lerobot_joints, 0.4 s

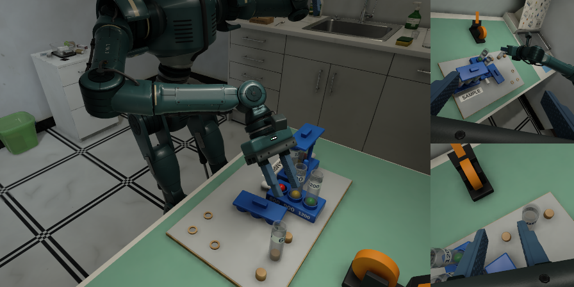R joints 74 40 -85 94 -142 71 74, 617 -211 166, 65 -14 -75, -20 -98 1, 40. L joints 63 69 -20 135 -79 70 41, 372 164 459, 54 -67 -52, -57 -74 36, 110. Torso joints 440. Base. Camera 840 -650 597, -58 59 -56, 71 70 -1
{"right_j1.pos": 74.2, "right_j2.pos": 40.1, "right_j3.pos": -85.0, "right_j4.pos": 94.2, "right_j5.pos": -142.2, "right_j6.pos": 70.9, "right_j7.pos": 73.6, "right_grip.pos": 37, "left_j1.pos": 62.7, "left_j2.pos": 69.3, "left_j3.pos": -19.9, "left_j4.pos": 135.4, "left_j5.pos": -78.8, "left_j6.pos": 70.0, "left_j7.pos": 40.6, "left_grip.pos": 100, "t1.pos": 439.8, "forward.pos": 0.0, "left.pos": 0.0, "turn_left.pos": 0.0}

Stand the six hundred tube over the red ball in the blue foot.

{"right_j1.pos": 73.7, "right_j2.pos": 33.5, "right_j3.pos": -84.8, "right_j4.pos": 83.0, "right_j5.pos": -145.4, "right_j6.pos": 81.8, "right_j7.pos": 88.9, "right_grip.pos": 37, "left_j1.pos": 62.4, "left_j2.pos": 69.5, "left_j3.pos": -19.9, "left_j4.pos": 135.5, "left_j5.pos": -78.8, "left_j6.pos": 69.8, "left_j7.pos": 40.5, "left_grip.pos": 100, "t1.pos": 440.8, "forward.pos": -0.1, "left.pos": 0.0, "turn_left.pos": 0.0}
